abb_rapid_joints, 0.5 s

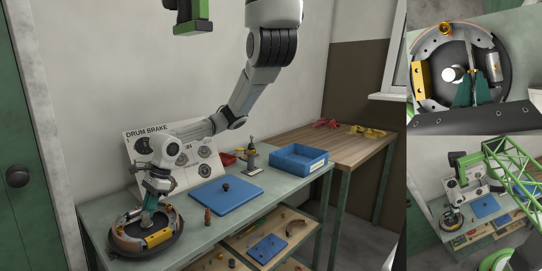R joints 32 50 -113 110 -134 61 -3, 554 303 859, -1 42 -91, 100 1 0, 13. Torso joints 557. Base. Camera -78 554 1313, 76 -59 -29, -62 -78 -3
MoveAbsJ [32.2,50.4,-113.4,110.2,-133.7,61.3,-2.7], vmax, fine, tool0;
g_MoveTo 12.5;
Set_torso [556.6];
Set_base [0.0,0.0,0.0];

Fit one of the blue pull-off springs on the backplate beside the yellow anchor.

MoveAbsJ [31.9,51.8,-111.5,113.4,-132.5,64.1,-1.2], vmax, fine, tool0;
g_MoveTo 18.8;
